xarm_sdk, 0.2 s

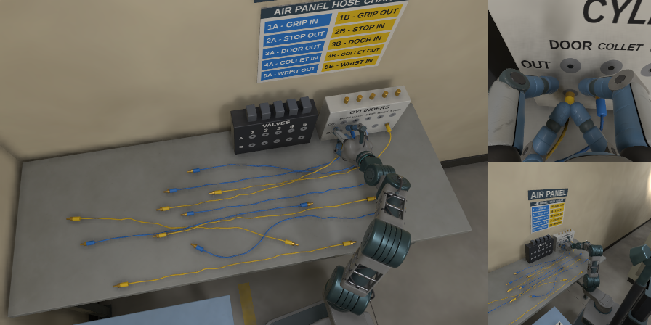R 714 -247 74, 87 -9 -48, -41 -67 -62, 25, tips 0 -32 157, 29 0 156, 0 12 149, -10 0 147. Base. Camera 176 332 1226, 43 -16 -89, -33 -94 1
arm.set_servo_cartesian([714.5, -247.5, 74.3, -127.8, -38.3, -70.1])
arm.set_gripper_position(133)
arm.move_thumb(0.0, -32.1, 156.6)
arm.move_index(29.0, 0.0, 155.5)
arm.move_middle(0.0, 12.0, 148.6)
arm.move_ring(-10.1, 0.0, 147.3)
base.move(0.0, 0.0, 0.0)

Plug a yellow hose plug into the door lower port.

arm.set_servo_cartesian([717.0, -247.4, 74.4, -127.9, -38.2, -70.0])
arm.set_gripper_position(114)
arm.move_thumb(0.0, -23.1, 154.6)
arm.move_index(17.0, 0.0, 152.5)
arm.move_middle(0.0, 15.0, 152.6)
arm.move_ring(-14.1, 0.0, 153.3)
base.move(0.1, 0.0, 0.0)
